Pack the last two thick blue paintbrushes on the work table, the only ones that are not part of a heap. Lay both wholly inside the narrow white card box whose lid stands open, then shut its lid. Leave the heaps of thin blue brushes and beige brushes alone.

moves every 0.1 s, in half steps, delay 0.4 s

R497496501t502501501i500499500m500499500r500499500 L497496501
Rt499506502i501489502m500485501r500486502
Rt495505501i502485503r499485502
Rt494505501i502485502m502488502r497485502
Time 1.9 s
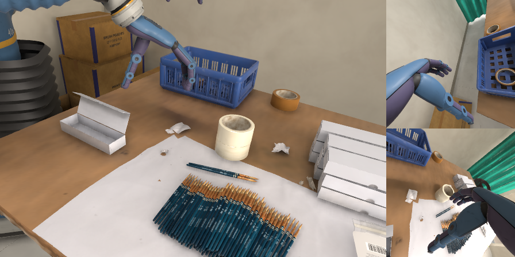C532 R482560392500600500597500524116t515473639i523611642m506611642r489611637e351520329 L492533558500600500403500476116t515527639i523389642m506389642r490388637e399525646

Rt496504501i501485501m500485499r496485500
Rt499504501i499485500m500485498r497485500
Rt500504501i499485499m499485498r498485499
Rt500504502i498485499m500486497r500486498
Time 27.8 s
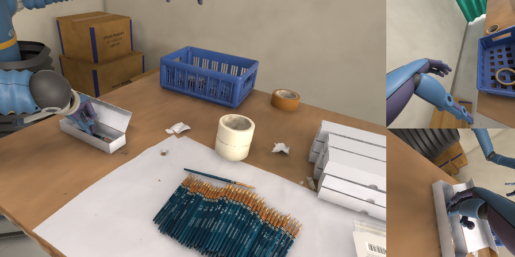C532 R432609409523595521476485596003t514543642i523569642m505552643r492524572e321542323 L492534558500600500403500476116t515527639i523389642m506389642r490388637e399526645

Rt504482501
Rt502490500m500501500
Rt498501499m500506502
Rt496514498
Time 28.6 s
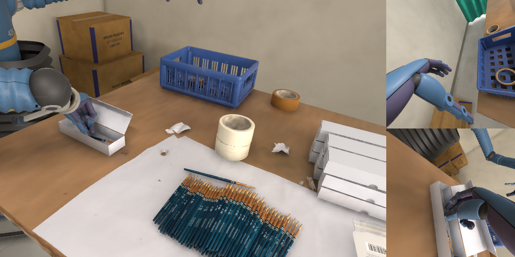C532 R432608409523595521476485596018t519524645i523569642m506545640r492524572e321541323 L492533558500600500403500476116t515527639i523389642m506389642r490388637e400526645

Rt502492501
Rt502487502m501494498
Rt501485502
Rt501482502m500496498
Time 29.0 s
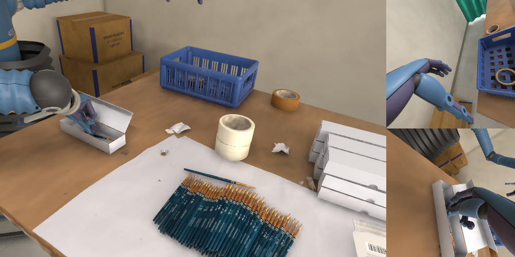C532 R432609409523595521476485596001t512546641i523569642m505554644r492524572e321541323 L492533558500600500403500476116t515527639i523389642m506389642r490388637e399526645

R497492501t501483501m500497498
R498480499503500497500t501489501m500499500
R496472499508500495500m500501501
R496478499t499503500
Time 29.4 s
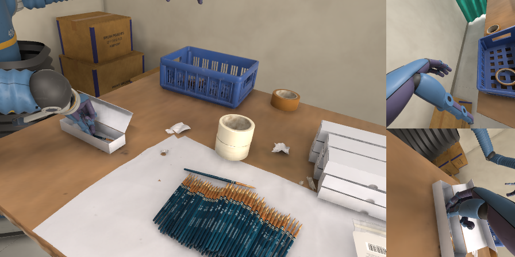C532 R432608409523595521476485596008t515536643i523569642m506550643r492524572e321541323 L492533558500600500403500476116t515527639i523389642m506389642r490388637e399526645

Rt499505499
hold
hold
R496482499506500496500
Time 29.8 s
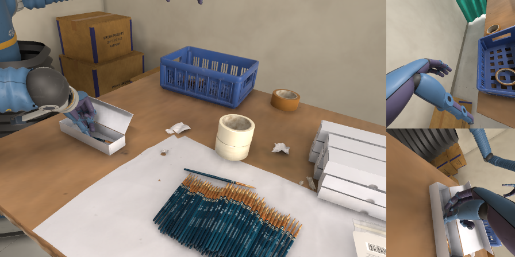C532 R432606409524594523476482595023t516521645i523569642m506548642r492524572e319542323 L492534558500600500403500476116t515527639i523389642m506389642r490388637e400526645

R495466496511500493500t500499500
R500452483511500493500
R512446468508500495500
R539456457
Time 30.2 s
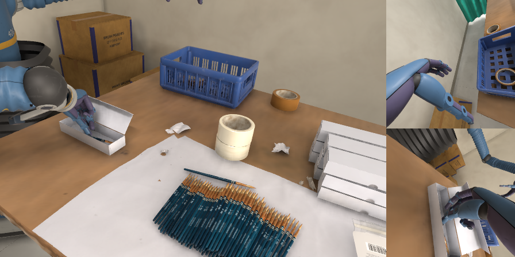C532 R432605409525594524476482595016t515528644i523569642m506548642r492524572e319542323 L492534558500600500403500476116t515527639i523389642m506389642r490388637e399526645

R569472451
R586484453499498502500
R590490456497496503500
R592494463492492505500
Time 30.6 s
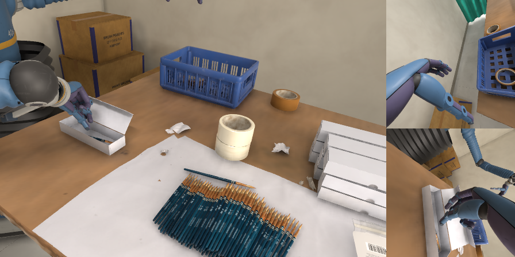C532 R433596405529591531475476594017t515527644i523569642m506549642r492524572e314543323 L492533558500600500403500476116t515527639i523389642m506389642r490388637e399526645

R596498471487488506500
R598502476485486507500
R598502476484486509500
R598502476484486509500
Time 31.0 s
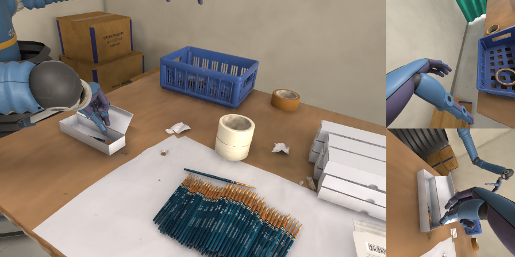C532 R450592395527591532474475593017t515527644i523569642m506549642r492524572e329543323 L492534558500600500403500476116t515527639i523389642m506389642r490388637e400526645

R598504476482486508500
R598504476482484508500
R598502476484484509500e630502558
R598502476484486509500
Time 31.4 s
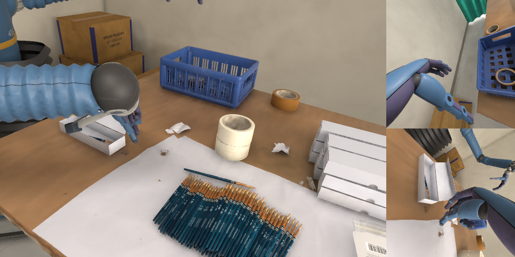C532 R471593388519595526466482592017t515527644i523569642m506549642r492524572e354545327 L492534558500600500403500476116t515527639i523389642m506389642r490388637e399526645

R598502476483486506500
R596512476485486507500
R590518475487490506500
R574528478
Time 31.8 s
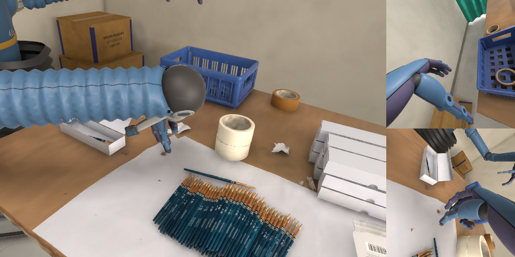C532 R492596382509598517456488589017t515527644i523569642m506549642r492524572e380547337 L492534558500600500403500476116t515527639i523389642m506389642r490388637e399526646

R556532480494498500500e573508569
R540526485e558506557
R527516491
R513510494
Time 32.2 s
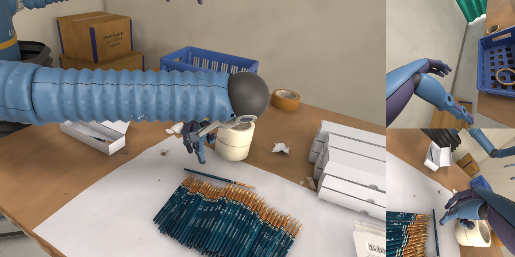C532 R512598376502600509448493585017t515527644i523569642m506549642r492524572e405547353 L492534558500600500403500476116t515527639i523389642m506389642r490388637e399526646

hold
hold
hold
Rt500491500m499491493
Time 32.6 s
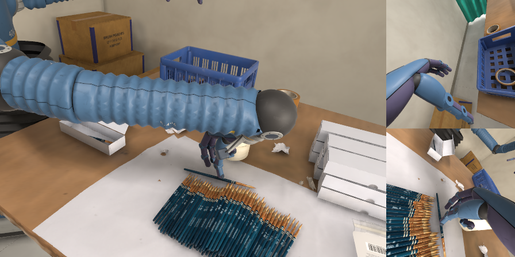C532 R522605373502600507448495585017t515527644i523569642m506549642r492524572e416548363 L492534558500600500403500476116t515527639i523389642m506389642r490388637e399526646

R497496503m499487492
Rm499488492
Rm500492493
R497494501
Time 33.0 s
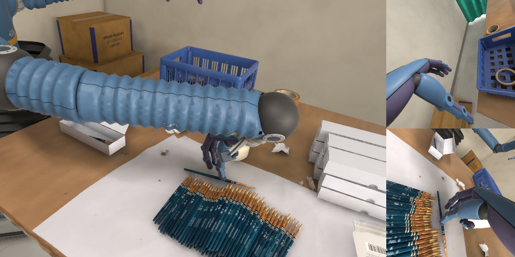C532 R523606372502600506448496585017t515527644i523569642m506548642r492524572e417548364 L492533558500600500403500476116t515527639i523389642m506389642r490388637e399526646

Rm500497495
Rm501498495
Rm500498495
Rm500498495
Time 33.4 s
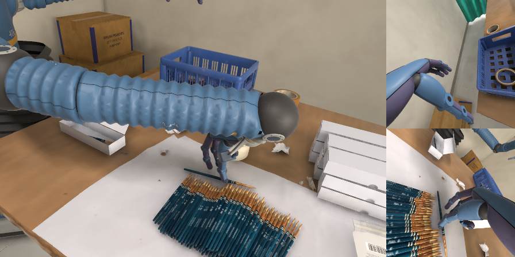C532 R523606373502600506448496585018t515519644i523569642m505535632r492524572e417548364 L492534558500600500403500476116t515527639i523389642m506389642r490388637e399526646

Rm500498495
Rm500498495
Rm500498495
Rt499508500m500510509
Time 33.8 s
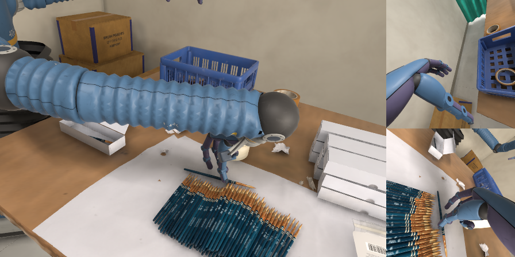C532 R523606373502600506448496585017t516519644i523569642m505532627r492524572e417548364 L492533558500600500403500476116t515527639i523389642m506389642r490388637e399526646

Rm500510509
Rm500510508
Rm501506506
hold
Rm500503504
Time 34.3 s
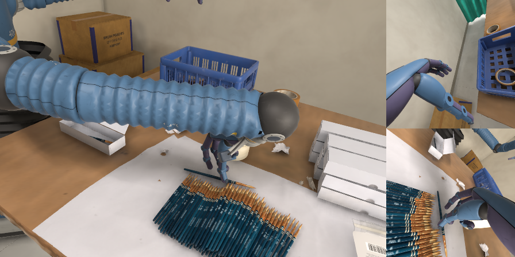C532 R523606373502600506448496585016t516520644i523569642m505533624r492524572e417548364 L492533558500600500403500476116t515527639i523389642m506389642r490388637e399526646

Rm500503504
Rm500503504
Rm500502504
Rm500502504
